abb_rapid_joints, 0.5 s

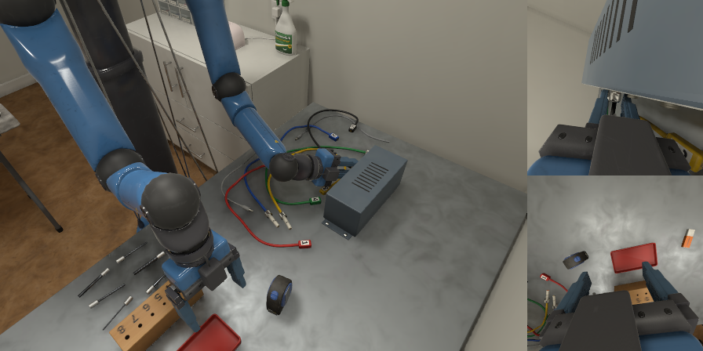R joints 11 31 94 0 -112 -6, 618 -316 988, 22 -4 -98, -7 -100 2, 94. L joints -21 13 70 -71 -78 14, 590 236 851, 49 80 -35, -2 -39 -92, 26. Torso joints 685. Base. Camera 868 -449 1553, -47 52 -71, 77 63 -5
T_ROB_R: MoveAbsJ [10.6,30.6,94.2,0.0,-112.1,-6.5], vmax, fine, tool0;
T_ROB_R: g_MoveTo 94.0;
T_ROB_L: MoveAbsJ [-21.4,13.1,70.1,-70.6,-77.9,13.9], vmax, fine, tool0;
T_ROB_L: g_MoveTo 26.1;
Set_torso [685.0];
Set_base [0.0,0.0,0.0];

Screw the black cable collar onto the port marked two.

T_ROB_R: MoveAbsJ [10.6,30.6,94.1,0.0,-112.1,-6.5], vmax, fine, tool0;
T_ROB_L: MoveAbsJ [-3.9,8.6,96.5,-14.6,-78.0,-2.9], vmax, fine, tool0;
Set_base [-0.1,-0.1,0.0];
